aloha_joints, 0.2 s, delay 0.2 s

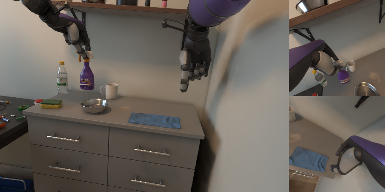R joints 75 -11 -86 45 63 -60 26, 856 208 352, -16 -10 -98, 82 54 -19, 36, tips 26 39 218, 26 126 220, 11 76 129, -17 70 116, -37 68 104. L joints 15 105 -56 138 -4 -58 139, 549 677 455, 42 -4 -91, -69 -67 -29, 7, tips 25 -57 218, 28 -102 219, 12 -79 110, -17 -74 98, -38 -74 89. Torso joints 728. Camera 152 -371 553, 60 75 -29, 79 -60 8
[0.255, 1.837, -0.975, 2.415, -0.065, -1.013, 2.430, 0.04, 0.025, -0.057, 0.218, 0.028, -0.102, 0.219, 0.012, -0.079, 0.110, -0.017, -0.074, 0.098, -0.038, -0.074, 0.089, 1.306, -0.189, -1.504, 0.779, 1.097, -1.041, 0.461, 0.21, 0.026, 0.039, 0.218, 0.026, 0.126, 0.220, 0.011, 0.076, 0.129, -0.017, 0.070, 0.116, -0.037, 0.068, 0.104, 0.728]

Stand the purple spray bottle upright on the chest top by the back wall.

[0.276, 1.595, -0.826, 2.408, 0.055, -1.183, 2.190, 0.00, 0.030, -0.083, 0.209, 0.031, -0.080, 0.211, 0.012, -0.079, 0.109, -0.017, -0.075, 0.098, -0.038, -0.074, 0.089, 1.308, -0.192, -1.503, 0.775, 1.099, -1.045, 0.458, 0.21, 0.026, 0.038, 0.217, 0.026, 0.125, 0.220, 0.011, 0.077, 0.130, -0.018, 0.070, 0.116, -0.037, 0.069, 0.103, 0.729]
